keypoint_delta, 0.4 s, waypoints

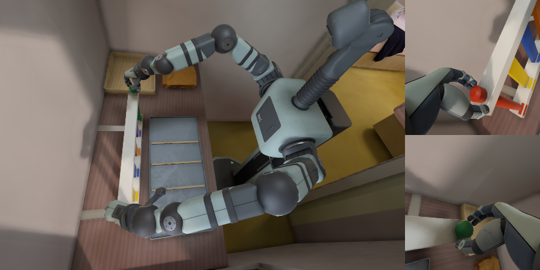R -189 668 624, 0 100 1, -81 0 58, 42, tips 12 12 104, 20 66 105, 5 66 105, -8 35 52. L -124 669 96, 0 100 1, 96 0 -29, 42, tips 12 -12 104, 20 -68 105, 6 -67 105, -8 -35 52. Base. Camera 1727, 16 84 51, 98 -19 0

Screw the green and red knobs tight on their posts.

R499501499513501553486501445t500500500i500501500m500500500r500499503 L499500500486501552512501446t500500500i500502500m500500500r500501503 B500500500
